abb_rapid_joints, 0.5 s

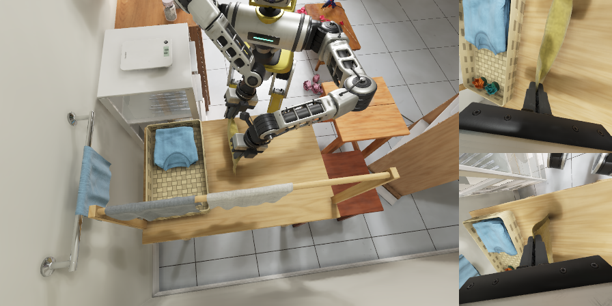R joints 140 0 -128 113 -61 64 63, 364 -53 129, 21 -30 -93, -35 86 -36, 3. L joints 103 22 -101 83 106 -64 -100, 521 11 129, 14 -33 -93, -35 87 -36, 3. Torso joints 283. Base. Camera 829 60 885, -38 -10 -92, -26 97 0
T_ROB_R: MoveAbsJ [139.6,-0.3,-128.1,112.9,-61.1,63.7,63.4], vmax, fine, tool0;
T_ROB_R: g_MoveTo 2.7;
T_ROB_L: MoveAbsJ [102.6,22.0,-101.4,82.6,105.8,-64.4,-99.9], vmax, fine, tool0;
T_ROB_L: g_MoveTo 2.7;
Set_torso [282.7];
Set_base [0.0,0.0,0.0];

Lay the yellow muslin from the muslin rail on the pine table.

T_ROB_R: MoveAbsJ [136.9,-8.2,-126.9,109.9,-60.0,60.7,68.3], vmax, fine, tool0;
T_ROB_R: g_MoveTo 3.4;
T_ROB_L: MoveAbsJ [101.7,28.9,-104.4,90.0,103.5,-61.6,-99.9], vmax, fine, tool0;
T_ROB_L: g_MoveTo 3.5;
